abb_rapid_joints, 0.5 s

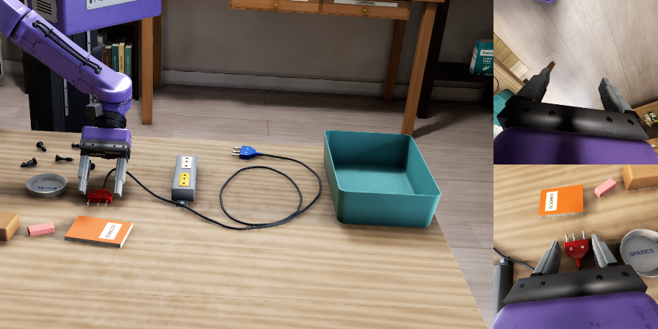R joints 104 52 45 93 24 75 93, 607 -441 25, 47 -56 -69, -77 -64 0, 59. L joints 152 -4 -32 83 44 -89 -7, 512 416 301, 0 0 -100, 0 100 0, 94. Torso joints 711. Camera 1604 -1210 736, -56 69 -46, 75 66 7
T_ROB_R: MoveAbsJ [103.9,52.0,44.8,93.0,23.5,75.3,92.5], vmax, fine, tool0;
T_ROB_R: g_MoveTo 59.5;
T_ROB_L: MoveAbsJ [151.8,-3.6,-32.4,83.3,44.3,-88.9,-6.8], vmax, fine, tool0;
T_ROB_L: g_MoveTo 94.0;
Set_torso [711.3];

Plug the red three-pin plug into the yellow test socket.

T_ROB_R: MoveAbsJ [103.2,51.8,44.8,92.6,23.3,74.9,93.1], vmax, fine, tool0;
